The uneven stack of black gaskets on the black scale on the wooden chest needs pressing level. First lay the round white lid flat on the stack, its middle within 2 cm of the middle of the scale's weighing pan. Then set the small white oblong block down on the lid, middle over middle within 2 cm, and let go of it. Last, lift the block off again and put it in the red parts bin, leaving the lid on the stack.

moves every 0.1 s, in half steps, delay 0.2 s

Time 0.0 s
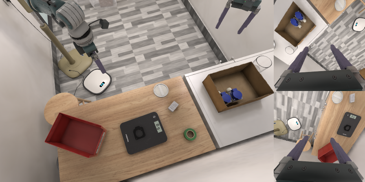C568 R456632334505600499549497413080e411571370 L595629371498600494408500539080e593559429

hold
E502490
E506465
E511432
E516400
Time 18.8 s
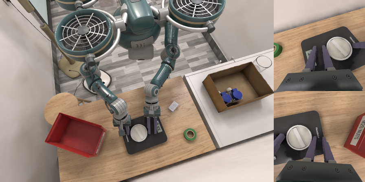C568 R476703270501594465400500497020e441648335 L512702271502569428400500497020e537659364

R552454528498486498540 L536470556504500500500
R578470544498474498540 L560482572510500500500e612500516
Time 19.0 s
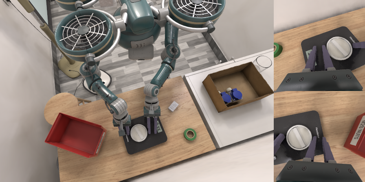C568 R476702271501594465400500497020e441648335 L512701272502569428400500497020e538659364

R594484556496464498540 L576494582512500500500
R602492560496462498540 L580498584512500500500
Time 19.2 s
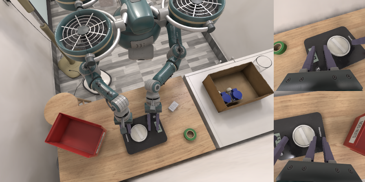C568 R480697273503594465400500494020e441645335 L515698277502569428400500497034e547659364

R602498560496462498540 L580500582514500500500
R602502560496462498540 L580500582514500500500
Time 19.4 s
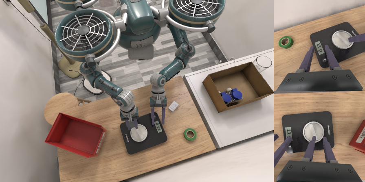C568 R490695278507593464402501482030e442645335 L522697284502572430400500497040e559659366

R602504560496462498532 L580500582514500500500
R602506560496464496500 L580502582514500500500
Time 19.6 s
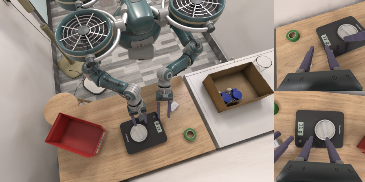C568 R500695284512592464405501470048e445645334 L529697292502574433400500497040e568660370

R604508562496464496500 L582500582514500500500
R602512560496464498500 L582500582512500500500
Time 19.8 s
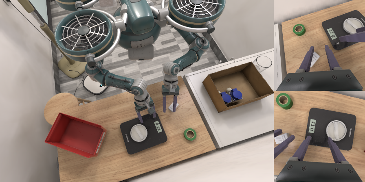C568 R509695290517592464409501458066e449646335 L537696300501577436400500498040e577660376

R600514560496464498500 L580500580512500500500
R596514558496466498500 L576500578512498500500
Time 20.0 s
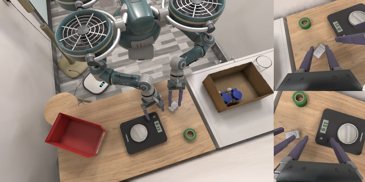C568 R520696296523591465415501447080e454646335 L545696308501580440400500498040e584659382

R580512548496472498500 L562500564512498500500
R558510536498478498500e534500514 L546500548508500500500
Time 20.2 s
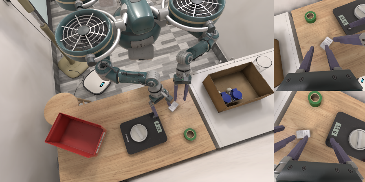C568 R530697302527591467422500437080e460648336 L553696316501582442400500498040e590659389

R530506518 L524502526
R510500506 L510500510
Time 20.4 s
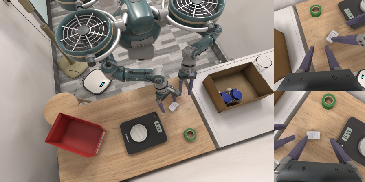C568 R538699307531590469429500429080e466648338 L559696323502584445400500497040e595658396

L500500500502500500500
hold
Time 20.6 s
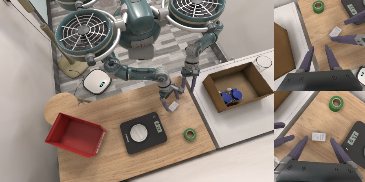C568 R542699309533590470433500426080e468648339 L563696326502584446400500497040e596657400

hold
R500500500
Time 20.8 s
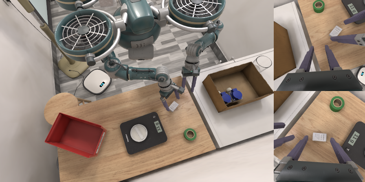C568 R542699309533590470433500426080e468648339 L563696326501585447400500497040e596657400

R502502500
R506516494
R512530490500500500490
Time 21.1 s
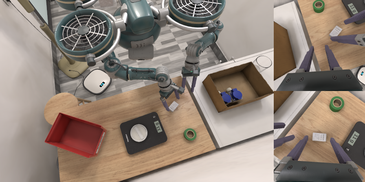C568 R542699309533590470433500426080e468648339 L563696326502585447400500497040e596657400

R512538490
R510534492
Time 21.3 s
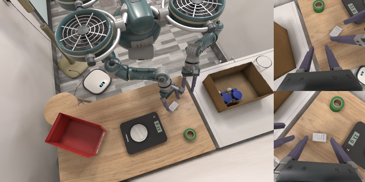C568 R543700309533590470433500426080e469649339 L563696326502585447400500497040e596657400

R504522496
hold
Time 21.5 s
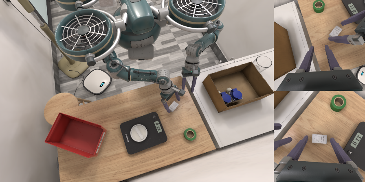C568 R544704308533590470433500426080e470651340 L563696326502585447400500497040e596657400

R500502500
R500502500500500500483
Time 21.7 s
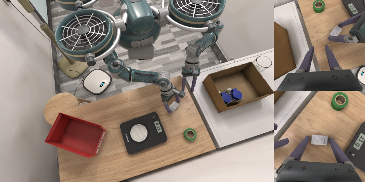C568 R544706307533590470433500426070e471652340 L563696326502585447400500497040e596657400

hold
R500500500
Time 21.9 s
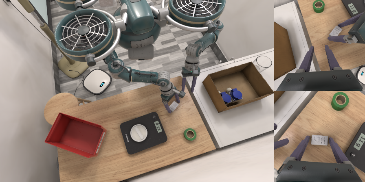C568 R544707307533590470433500426070e471652340 L563696326502585447400500497040e596657400

hold
R500498500
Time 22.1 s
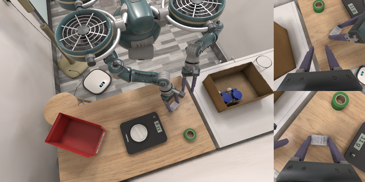C568 R544707307533590470433500426058e471652340 L563696326502585447400500497040e596657400

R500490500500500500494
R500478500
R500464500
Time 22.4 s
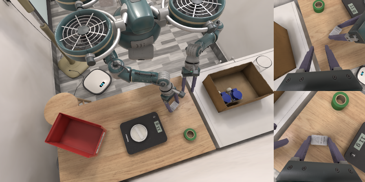C568 R544707307533590470433500426057e471652340 L563696326502585447400500497040e596657400

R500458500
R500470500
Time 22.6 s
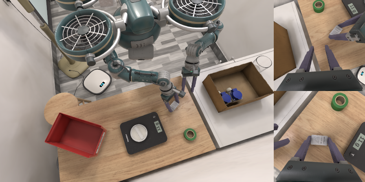C568 R544705307533590470433500426057e471651340 L563696326502585447400500497040e596657400

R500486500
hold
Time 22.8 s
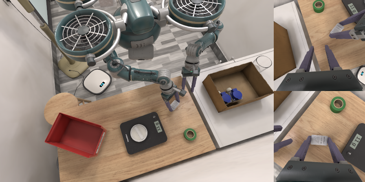C568 R544701307533590470433500426057e471649340 L563696326502585447400500497040e596657400

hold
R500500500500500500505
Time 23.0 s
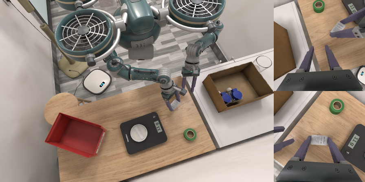C568 R544699307533590470433500426058e471648340 L563696326502585447400500497040e596657400

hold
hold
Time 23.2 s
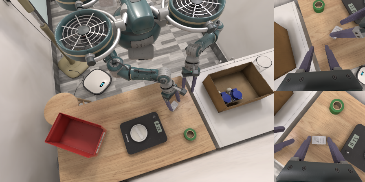C568 R544699307533590470433500426058e471648340 L563696326502585447400500497040e596657400

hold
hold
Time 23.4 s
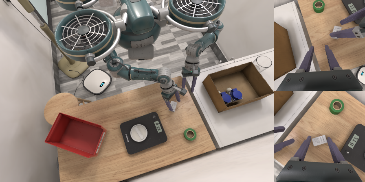C568 R544699307533590470433500426058e471648340 L563696326502585447400500497040e596657400

R498500500498492498525
R496500502498484496500
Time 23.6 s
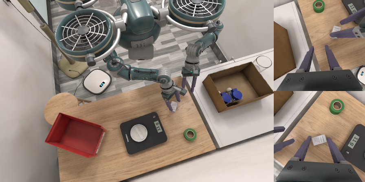C568 R544699307533590470433500426055e471648340 L563696326502585447400500497040e596657400

R490500504496474494500
R488500504496468494500
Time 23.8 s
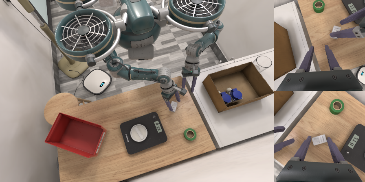C568 R544699307534589471434500425062e471648340 L563696326502585447400500497040e596657400

R488500504496466494500
R492500504496466494500
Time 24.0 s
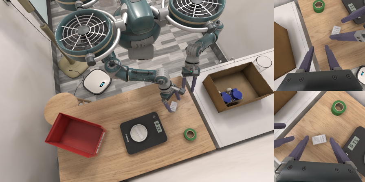C568 R544699308538588472440501420080e467649338 L563696326502585447400500497040e596657400

R496500504496472494500
R500500504498480494500
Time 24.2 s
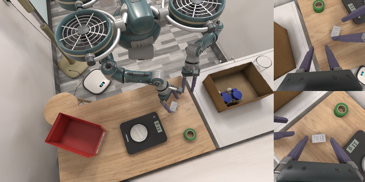C568 R543699308541587475447500415080e463650337 L563696326502585447400500497040e596657400

R500500502500488498500
hold
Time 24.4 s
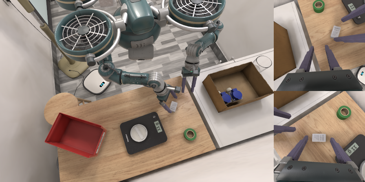C568 R542699308547586479459500409080e460652336 L563696326502585447400500497040e596657400

R500500500500500500500
hold
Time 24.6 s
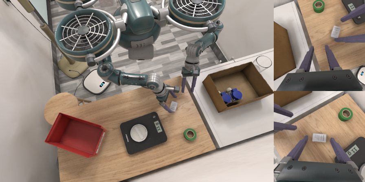C568 R542699309549585481463500407080e460652336 L563696326502585447400500497040e596657400

hold
hold
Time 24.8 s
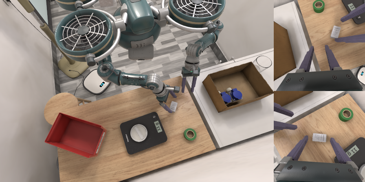C568 R542699309549585481464500407080e460652336 L563696326502585447400500497040e596657400

R506516496
R514530494500500500490
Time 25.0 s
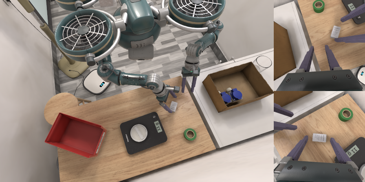C568 R542699309549585481464500407080e460652336 L563696326502585447400500497040e596657400

R516540494
R514534496
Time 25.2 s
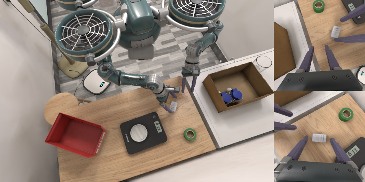C568 R542701308549585481464500407080e460653336 L563696326502585447400500497040e596657400

R506522498
hold
